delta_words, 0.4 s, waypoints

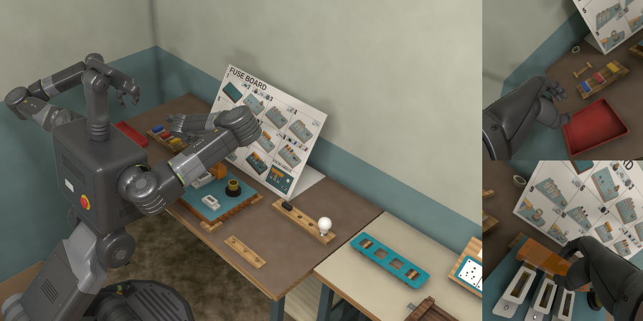R -120 1181 1524, 1 100 1, 75 -1 66, 34, tips 14 21 124, 24 70 125, 6 71 125, -10 43 56, -22 42 51. L -436 1100 1767, 0 100 -1, -74 0 -67, 31, tips 15 -24 124, 24 -70 126, 7 -70 125, -10 -41 66, -21 -39 59. Base. Camera 1272, 1 62 79, 100 -1 0

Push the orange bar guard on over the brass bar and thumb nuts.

R left 1 down 3 close 15t503526493i499488497m499487496r500499500l500500500 L up 1t500501500i500500500m500501500r500500500l500500500
